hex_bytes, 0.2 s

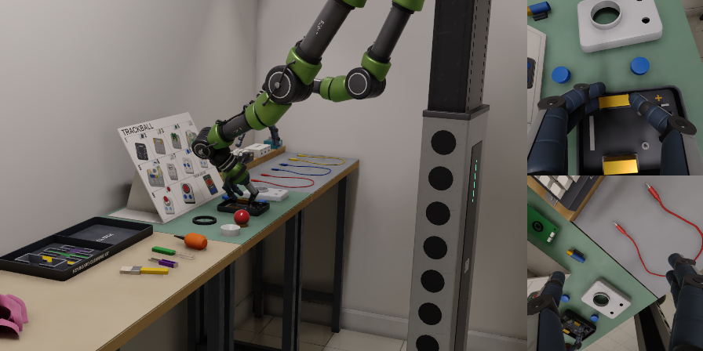R -11 426 2394, -5 100 2, 89 4 45, 126, tips 0 -75 146, 12 74 147, -12 74 147. L -49 546 2090, 22 78 58, 84 14 -52, 32, tips 0 26 145, 12 -20 146, -12 -26 147. Base. Camera 1379, 1 22 98, 100 -2 0

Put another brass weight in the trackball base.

8008008008008008000008008008008008008008008008007E87FE81F800800800C5780081880A8008008008007BD813800800800
